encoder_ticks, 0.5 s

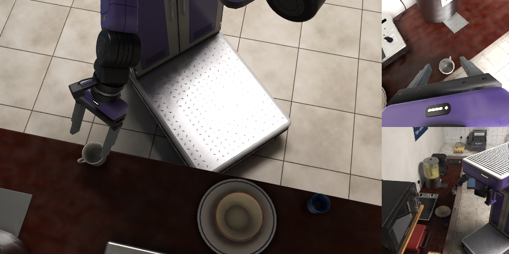R joints 159 104 -109 127 56 -40 -123, 264 -529 121, 21 -58 -79, -94 -34 0, 86. Torso joints 412. Camera 633 -479 1005, -28 18 -94, 55 84 0
3854,3226,811,3488,2683,1594,651,86,412

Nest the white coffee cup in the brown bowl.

3821,3138,757,3440,2585,1586,668,86,412
